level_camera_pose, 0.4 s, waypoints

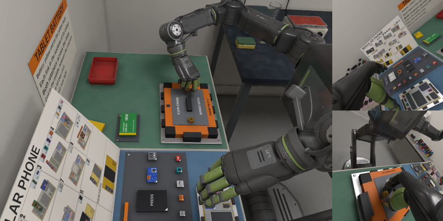R 126 667 752, -1 100 0, 66 1 -75, 12, tips 15 32 124, 23 59 125, 6 59 125, -10 43 56, -22 42 50. L 159 463 245, 0 100 0, 100 0 3, 96, tips 15 12 123, 21 -106 124, 4 -106 125, -13 -107 122, -28 -104 102. Base. Camera 710, 5 73 69, 100 -7 0
R531667438499600500566501425012t500500500i500500500m500500500r500500500l500500500 L540616311500600500600500503096t500500500i500500500m500500500r500500500l500500500 B500500500

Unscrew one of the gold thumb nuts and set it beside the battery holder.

R531667438500600500600500509000t501517494i498490496m500491496r500499500l501500500 B500499500
